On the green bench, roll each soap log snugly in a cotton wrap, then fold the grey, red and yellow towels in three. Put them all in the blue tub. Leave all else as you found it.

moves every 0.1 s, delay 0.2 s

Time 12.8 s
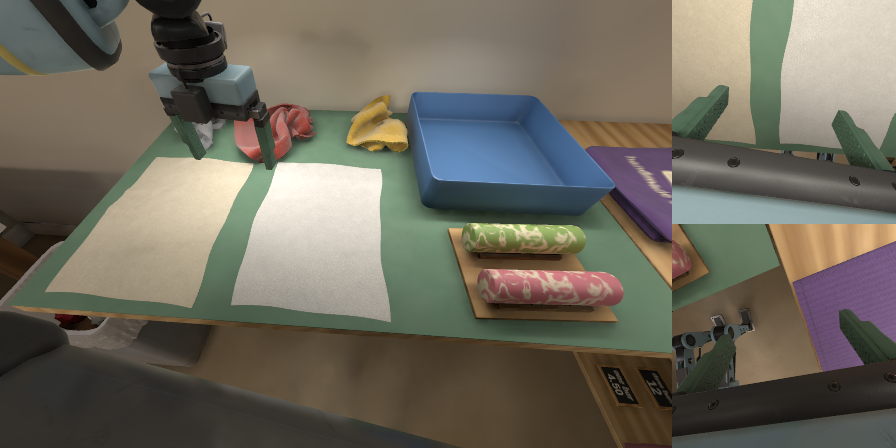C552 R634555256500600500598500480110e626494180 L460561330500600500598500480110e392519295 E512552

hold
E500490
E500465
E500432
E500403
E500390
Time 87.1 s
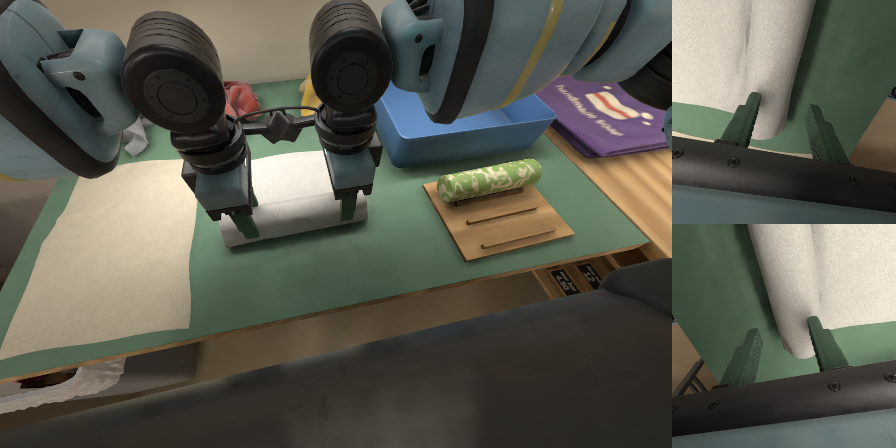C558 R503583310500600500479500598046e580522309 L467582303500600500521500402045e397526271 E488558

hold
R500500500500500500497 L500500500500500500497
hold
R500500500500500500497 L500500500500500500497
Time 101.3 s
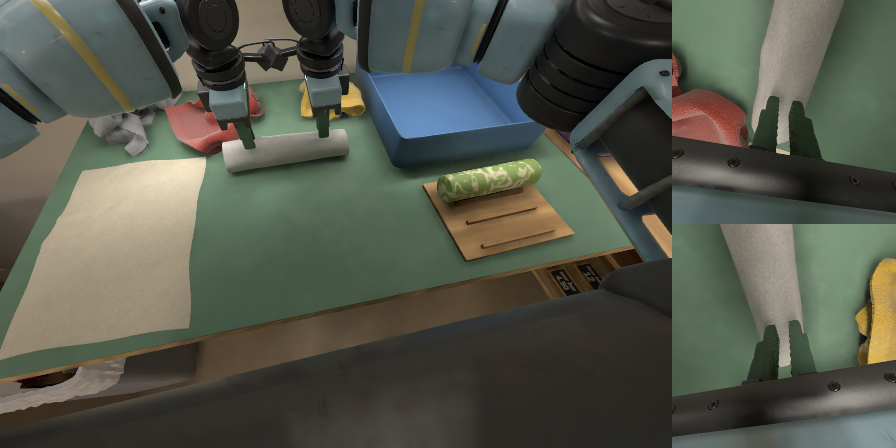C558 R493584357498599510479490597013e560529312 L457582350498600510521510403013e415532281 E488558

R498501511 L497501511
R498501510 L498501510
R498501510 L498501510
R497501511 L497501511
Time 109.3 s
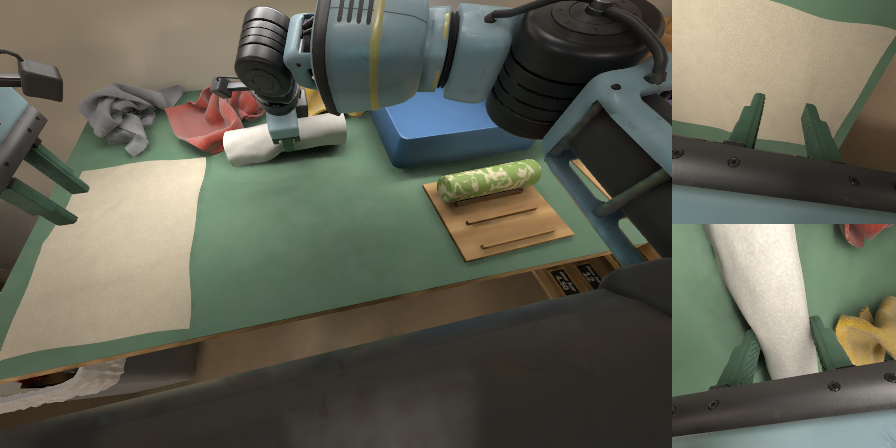C558 R474584358491589545482454587053e553528311 L415565297499600501520501402040e368528239 E488558

R521468503
R528475504
R532479506
R534484507e529490498
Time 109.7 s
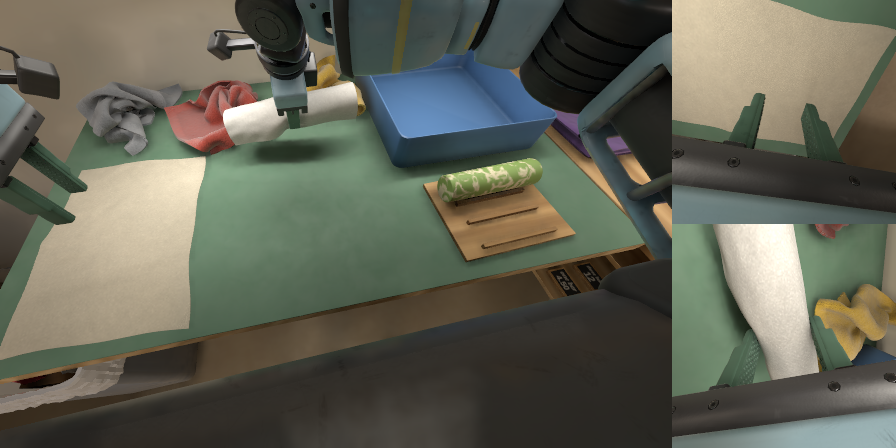C558 R481571359490589545482454587053e562521311 L415564297499600501520501402040e368528239 E488558

R536489508
R537494508
R539498509
R538498510
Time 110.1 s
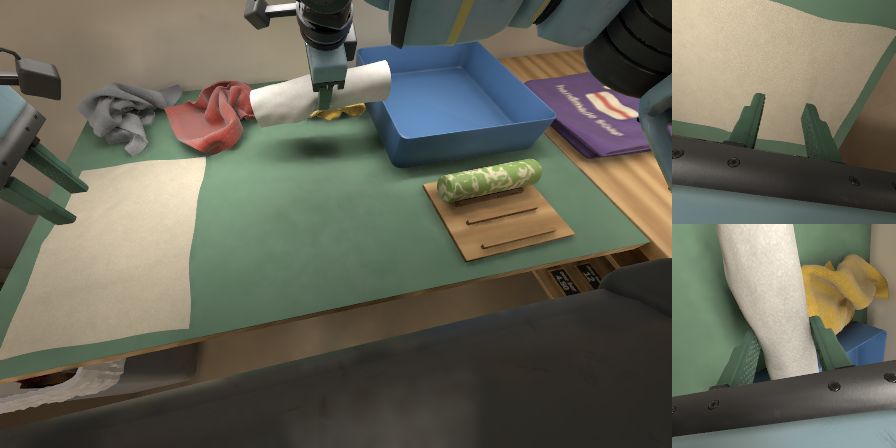C558 R497565362490589545482454587053e576519310 L415565297499600501520501402040e368528239 E488558

R537498510e530500493
R536498510e526499493
R535498511e525503493
R534498511e523504493
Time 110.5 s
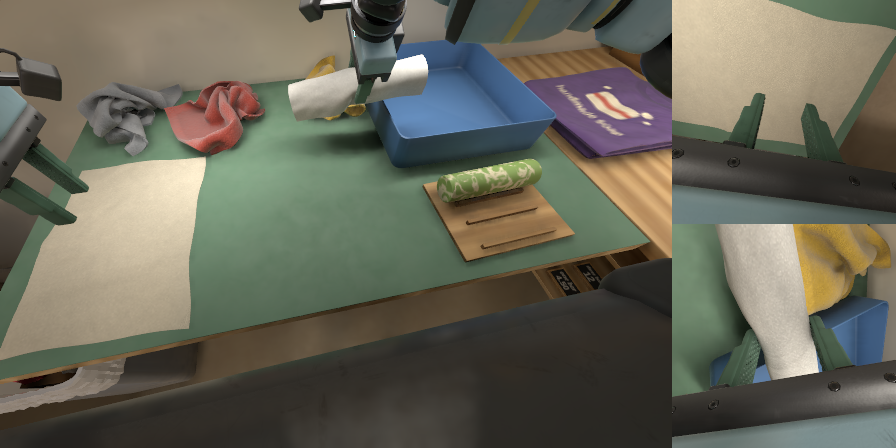C558 R513565367490589545482454587053e589520307 L415565297499600501520501402040e368528239 E488558

R531498510e520502493
R526499508e516502494
R521499507e512500495
R516499506
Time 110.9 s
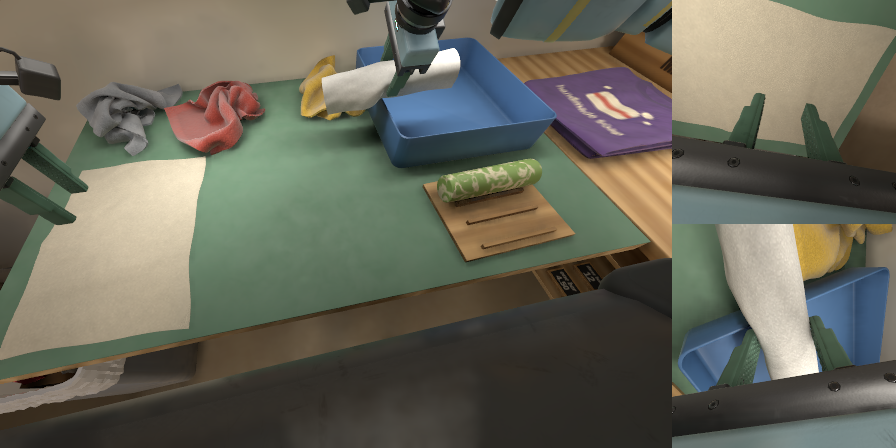C558 R527565371490589545482454587053e598522304 L415564297499600501520501402040e368528239 E488558

R509498503
hold
hold
hold
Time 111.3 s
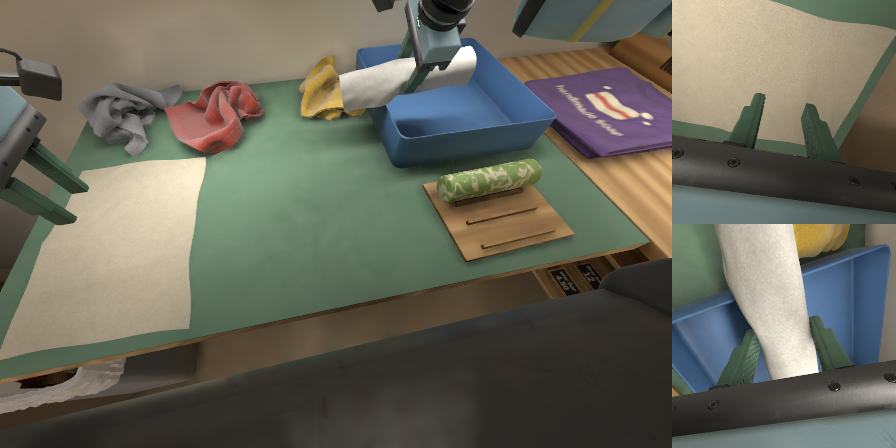C558 R533565373490589545482454587053e600522303 L415565297499600501520501402040e368528239 E488558

hold
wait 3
B501499500
B502498500
B503496500
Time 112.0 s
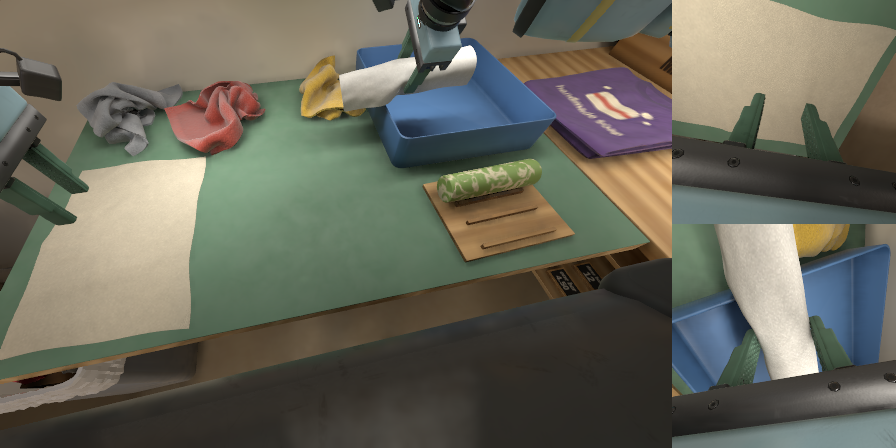C558 R533565373491589545482454587053e600522303 L415565297499600501520501402040e368528239 E488558

B503495500
R501499500 B504494500
B505493500
B505492500
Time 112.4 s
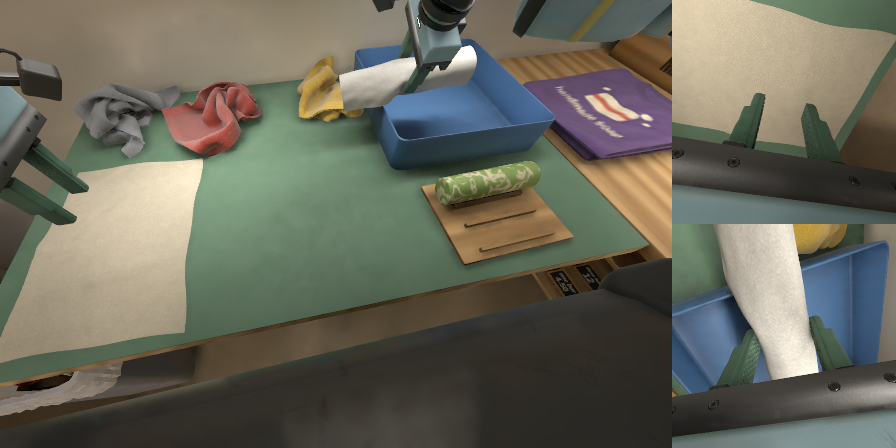C558 R533565373491589545482454587053e600522303 L415565297499600501520501402040e368528239 E488558

B506492500
B506492500
B506492500
B506492500
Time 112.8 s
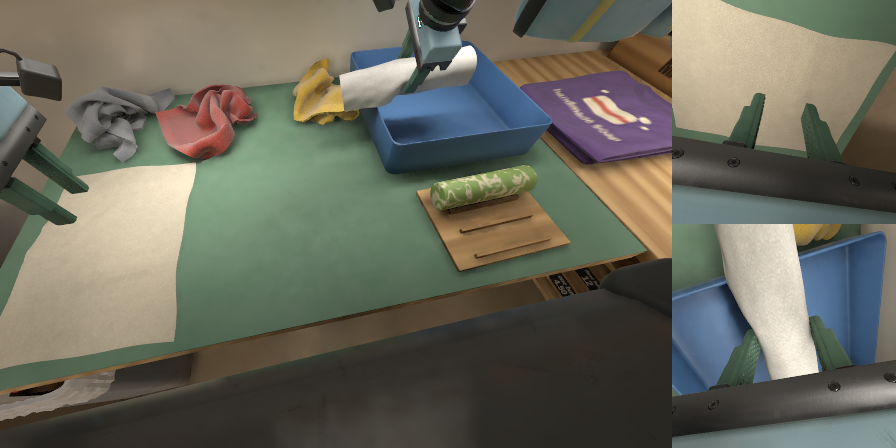C558 R533565373491589545482454587053e600522303 L415565297499600501520501402040e368528239 E488558

B505492500
B505493500
B505493500
B504494500
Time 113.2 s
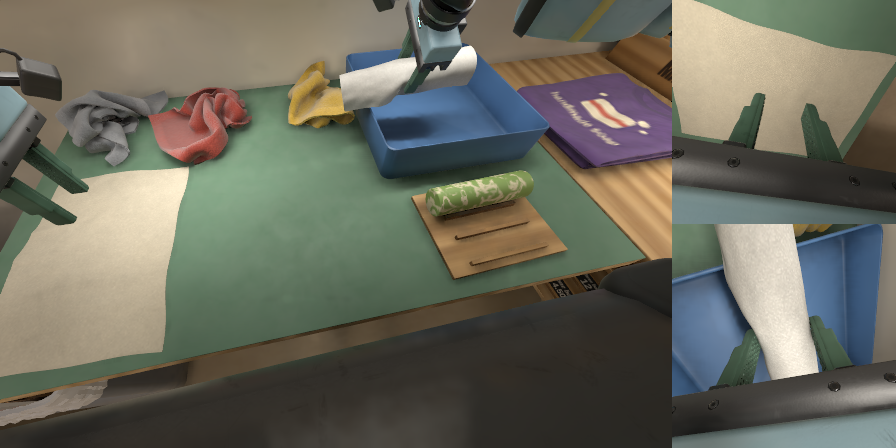C558 R533565373491589545482454587053e600522303 L415565297499600501520501402040e368528239 E488558

B503495500
B503496500
hold
hold
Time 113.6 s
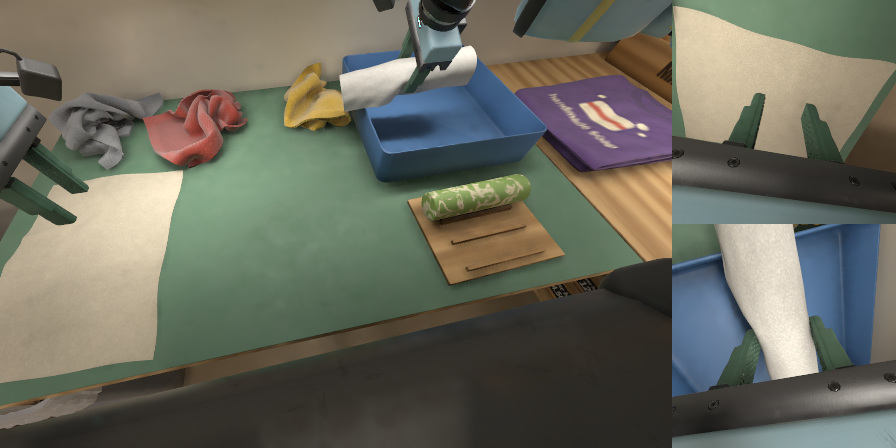C558 R533565373491589545482454587053e600522303 L415565297499600501520501402040e368528239 E488558

B500499500
B501498500
B502497500
B503496500
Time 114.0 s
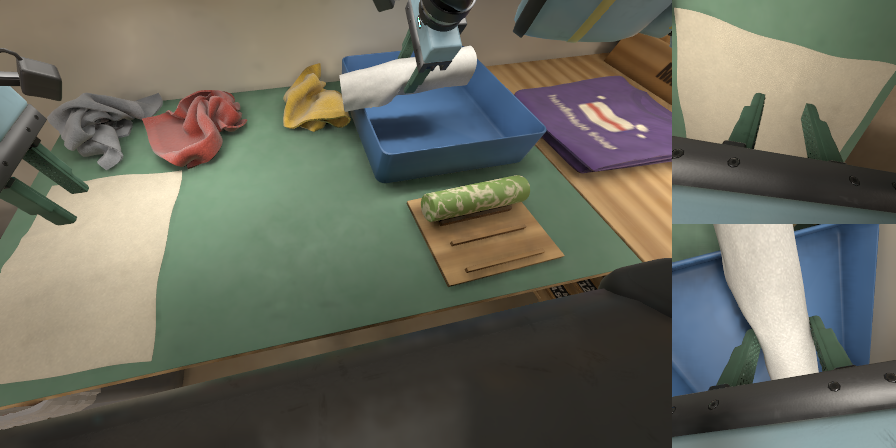C558 R533565373491589545482454587053e600522303 L415565297499600501520501402040e368528239 E488558

B504495500
B504494500
B505493500
B505493500
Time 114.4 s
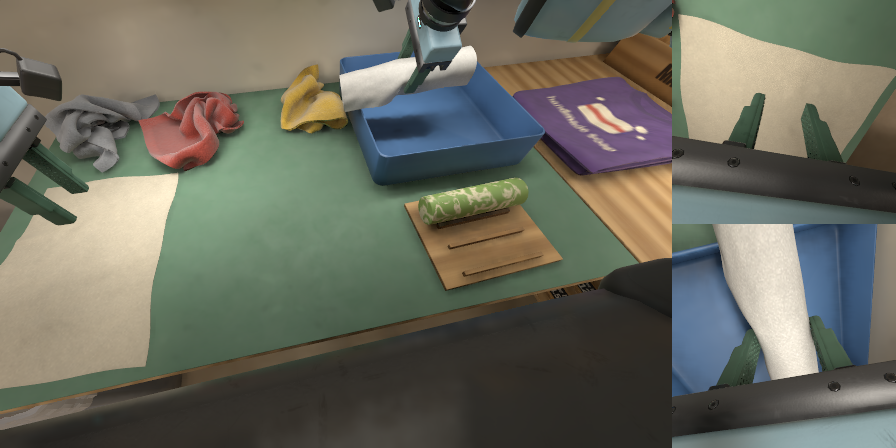C558 R533565373491589545482454587053e600522303 L415565297499600501520501402040e368528239 E488558

B506492500
B506492500
B506492500
B506492500
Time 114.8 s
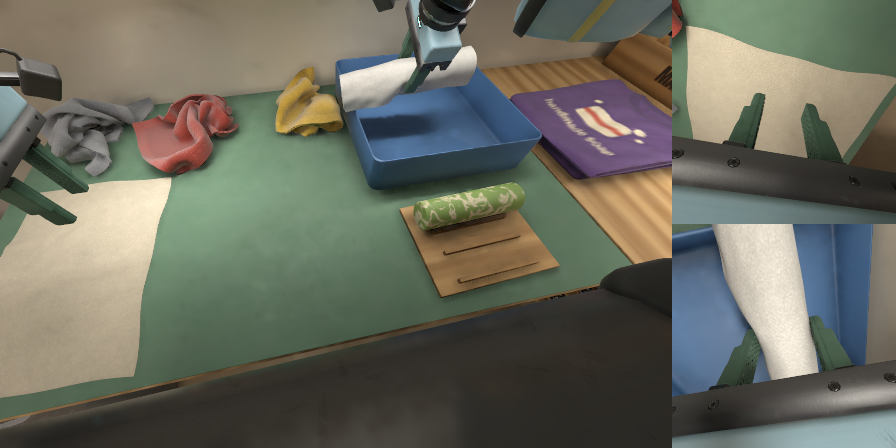C558 R533565373491589545482454587053e600522303 L415565297499600501520501402040e368528239 E488558

B505492500
B505493500
B505493500
B504494500
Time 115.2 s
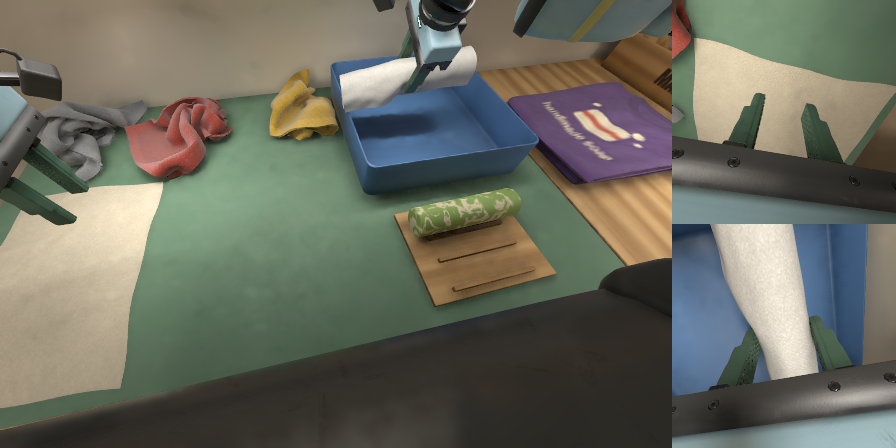C558 R533565373491589545482454587053e600522303 L415565297499600501520501402040e368528239 E488558

B503496500
B502497500
B502498500
hold
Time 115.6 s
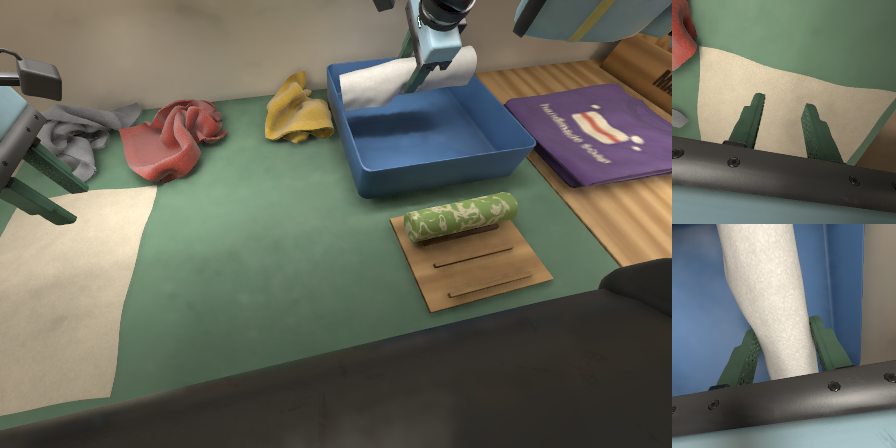C558 R533565373491589545482454587053e600522303 L415565297499600501520501402040e368528239 E488558

B501499500
B501498500
B502496500
B503495500
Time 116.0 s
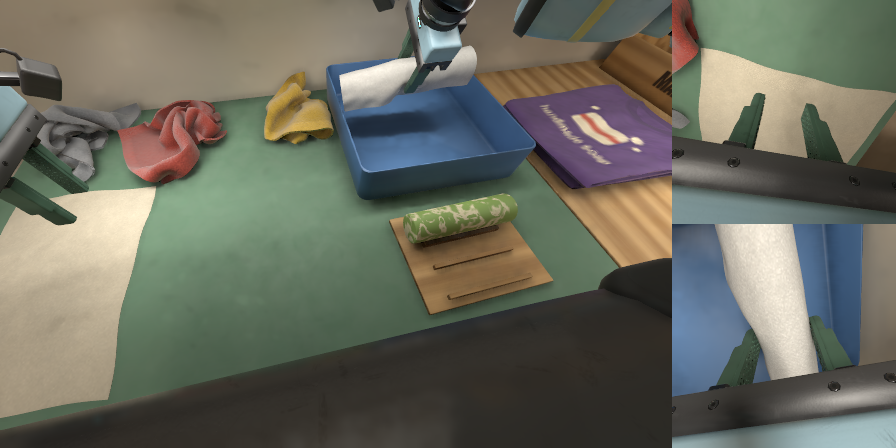C558 R533565373491589545482454587053e600522303 L415565297499600501520501402040e368528239 E488558

B504494500
B505493499
B506492500
B506492500
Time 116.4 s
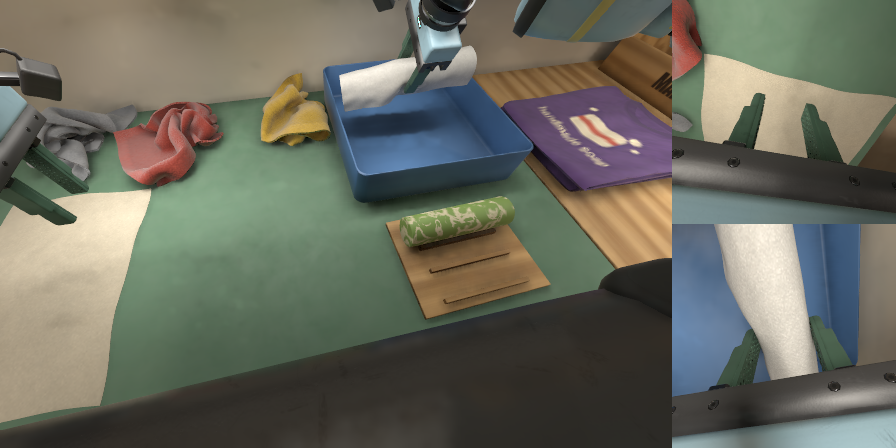C558 R533565373491589545482454587053e600522303 L415565297499600501520501402040e368528239 E488558

B506492500
B505492500
B505493500
B505494500
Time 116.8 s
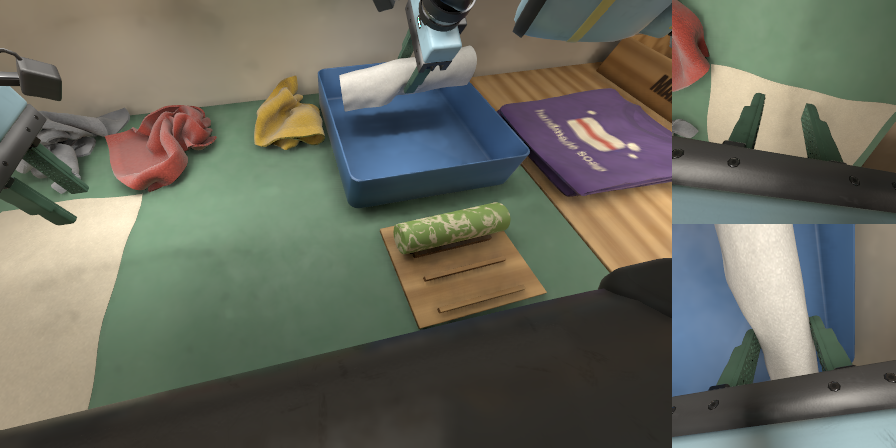C558 R533565373491589545482454587053e600522303 L415565297499600501520501402040e368528239 E488558

B504494500
B503495500
hold
hold
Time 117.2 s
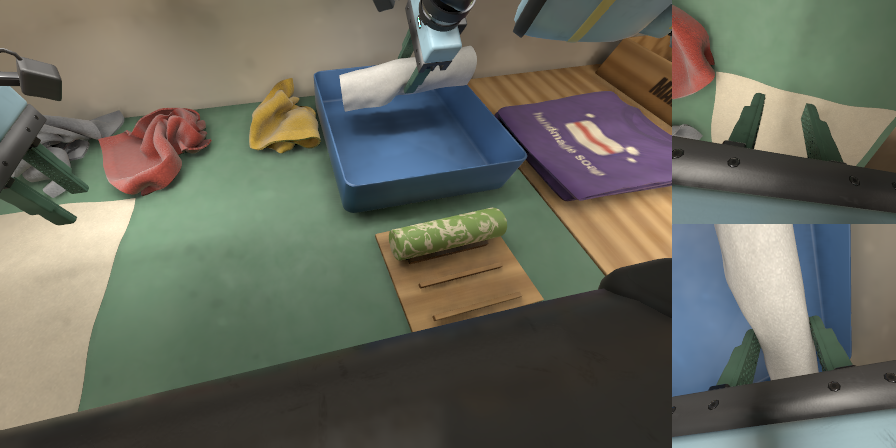C558 R533565373491589545482454587053e600522303 L415565297499600501520501402040e368528239 E488558

hold
hold
hold
R500499505
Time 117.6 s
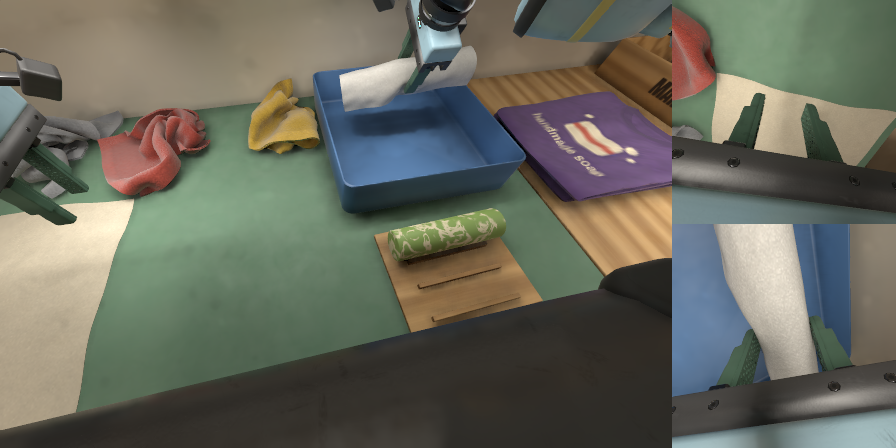C558 R533565373491589545482454587053e600522303 L415565297499600501520501402040e368528239 E488558

R498499510
R497500515
R497501518
R497502521
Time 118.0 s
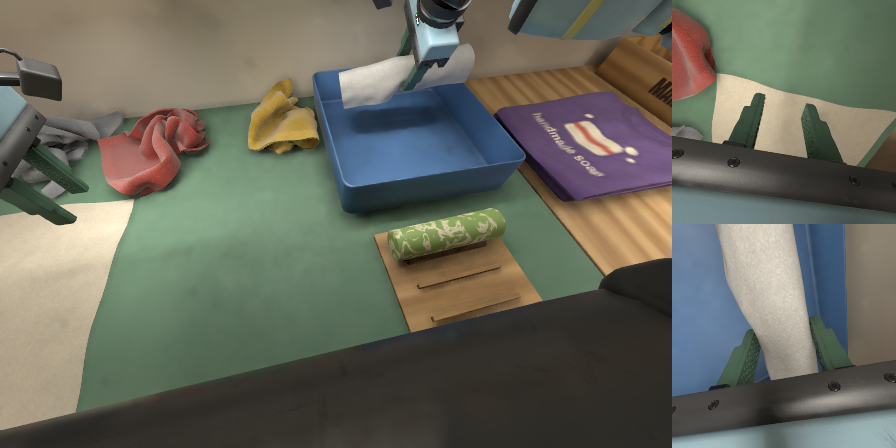C558 R532565377491589545482454587053e597522304 L415565297499600501520501402040e368528239 E488558

R496502523
R495504524
R495506524
R496509522
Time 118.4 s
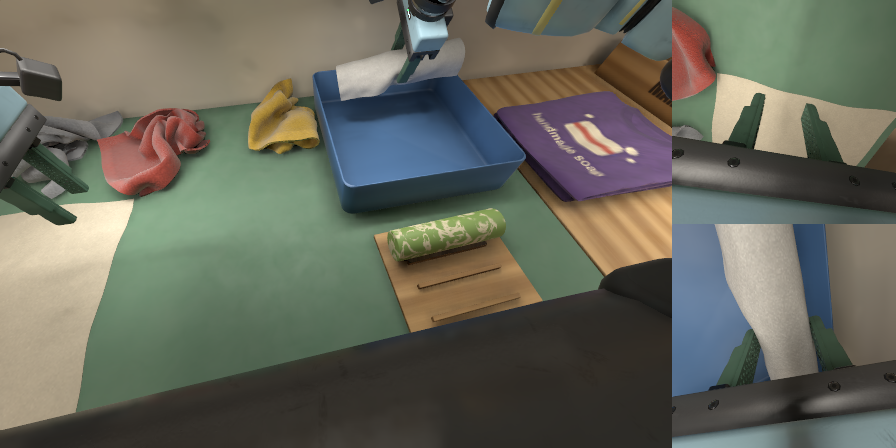C558 R530567387490589544482455587053e590524308 L415565297499600501520501402040e368528239 E488558

R496511521
R497516518
R497518515e482506505
R498521511
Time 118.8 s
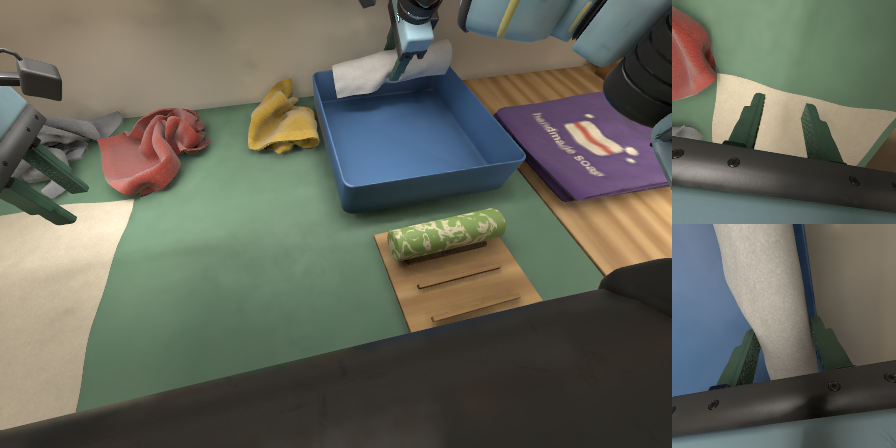C558 R529573397491589544482455587053e580528310 L415565297499600501520501402040e368528239 E488558

R498521507
R500522503
R500517500
R501514497
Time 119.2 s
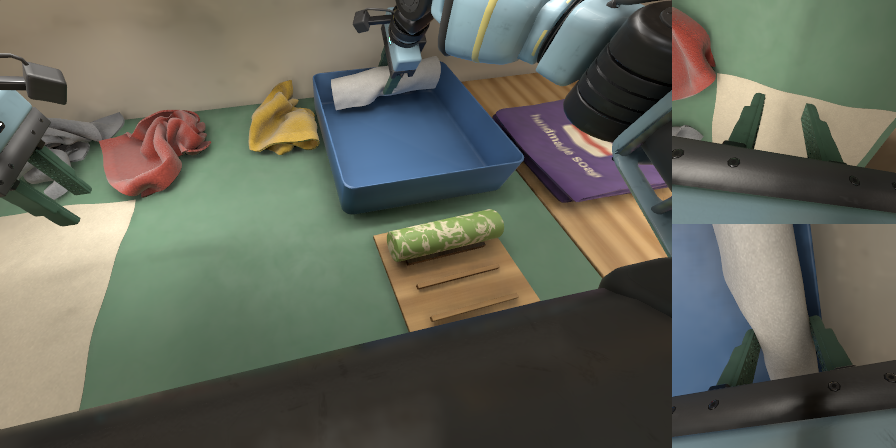C558 R528584400491589545482455587053e576534311 L415566297499600501520501402040e368529239 E488558

R501510495
R500505496
hold
R500499500500500500505
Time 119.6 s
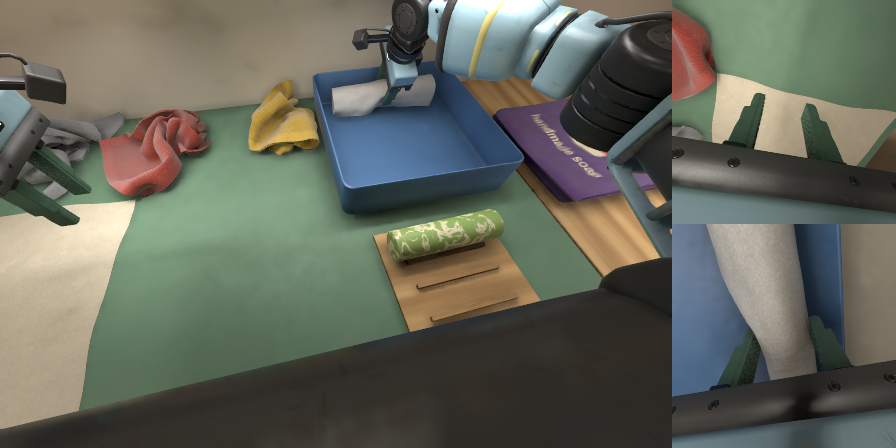C558 R528589399490589545482454587052e578536311 L415566297499600501520501402040e368529239 E488558

hold
hold
R500498499
hold
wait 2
